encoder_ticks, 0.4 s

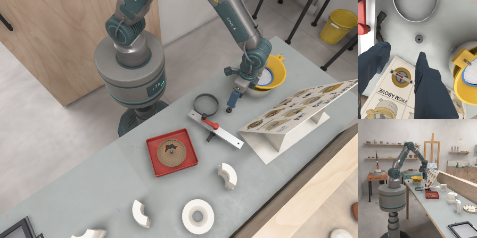R joints -7 29 105 1 46 8, 557 71 158, 0 1 -100, 3 100 1, 48. Torso joints 258. Base. Camera 640 -478 928, -26 36 -90, 82 58 0
1965,2378,3244,2059,2567,2141,48,258,0,0,2048

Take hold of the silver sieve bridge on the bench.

2086,2380,3278,2051,2532,2026,48,258,0,0,2048
